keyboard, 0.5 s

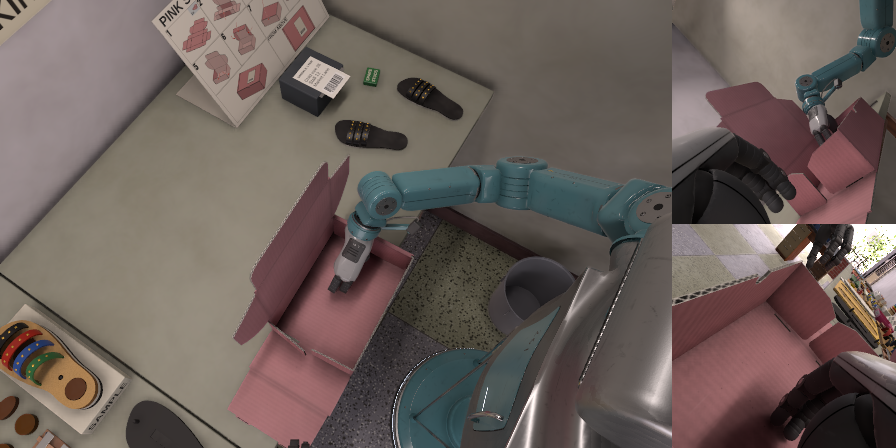R 13 1000 306, -9 100 3, -50 -2 -87, 33, tips 15 22 125, 21 71 126, 4 70 125. L -71 948 -45, 2 76 65, -2 65 -76, 39, tips 15 -20 124, 21 -74 125, 4 -74 126. Base. Camera 1818, -1 92 39, 100 1 0

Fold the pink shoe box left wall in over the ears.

R> x7 index 0 -1 0 L> a10 f103 s28 i4 q2
